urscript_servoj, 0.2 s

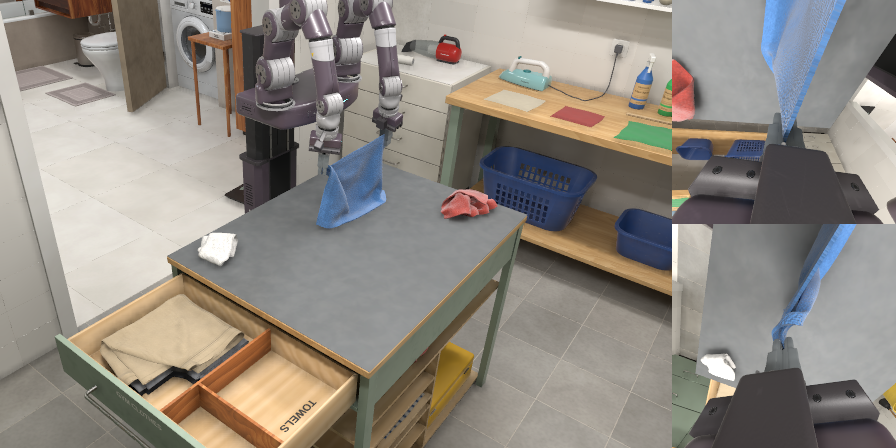R joints 15 12 37 112 0 24 -139, 321 -259 1070, -11 3 -99, 82 57 -7, 4. L joints -27 16 43 99 -13 35 -52, 329 85 1059, -13 21 -97, -99 -2 13, 7. Torso joints 885. Base. Camera 1362 -1584 1911, -51 69 -52, 79 61 4
servoj([0.2602, 0.2154, 0.6544, 1.9579, -0.0004, 0.4242, -2.4340]) # right
rq_move(245) # right
servoj([-0.4666, 0.2831, 0.7466, 1.7228, -0.2257, 0.6177, -0.9002]) # left
rq_move(236) # left
set_torso([0.885])
set_base([0.000, 0.000, 0.0000])

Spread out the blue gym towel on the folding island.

servoj([0.2517, 0.2732, 0.6636, 1.9084, -0.0040, 0.4015, -2.3958]) # right
rq_move(255) # right
servoj([-0.4516, 0.3418, 0.7503, 1.6751, -0.2300, 0.6000, -0.9104]) # left
rq_move(255) # left
